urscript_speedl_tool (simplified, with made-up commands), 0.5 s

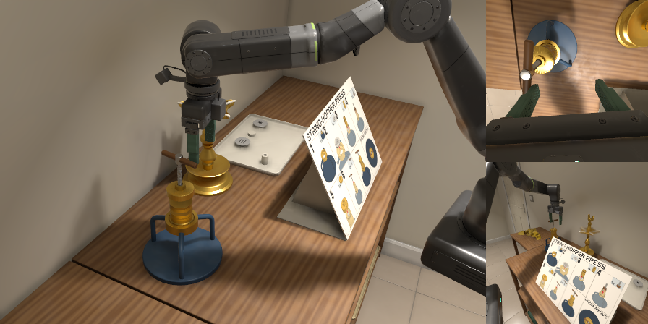R -66 499 830, 0 100 0, 28 0 96, 87. Base. Camera 1596, 2 54 84, 100 -4 0

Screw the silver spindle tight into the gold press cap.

speedl(in_tool([0.061, -0.063, 0.001, -0.01, 0.00, -0.08]), a=5)
rq_move(52)
set_base([0.000, 0.000, 0.000])
